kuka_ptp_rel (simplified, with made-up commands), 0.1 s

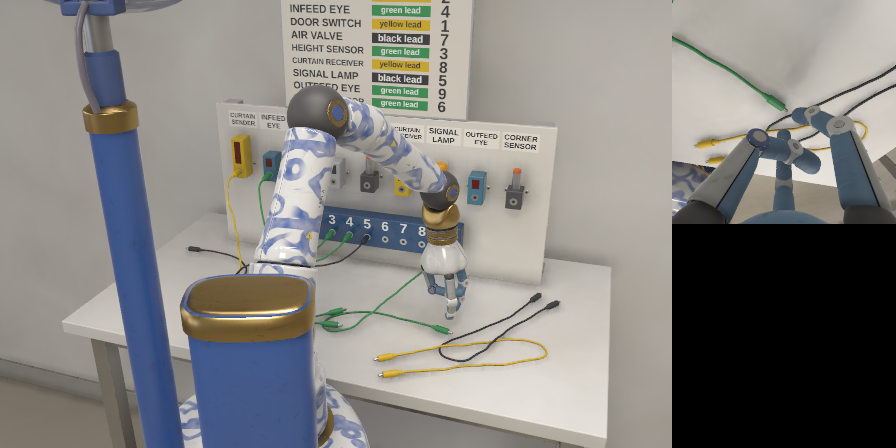R joints 13 30 -33 108 14 46 62, 387 -302 58, -5 -9 -99, -41 -91 10, 29, tips 0 29 102, 17 10 147, -17 10 147. Torso joints 510. Base. Camera -794 -107 781, 91 2 -41, 1 -100 -2

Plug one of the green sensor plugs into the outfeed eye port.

PTP_REL {A1 -0.48, A2 0.13, A3 0.40, A4 0.98, A5 0.73, A6 -1.30, A7 0.67}
GRIP(28.3)
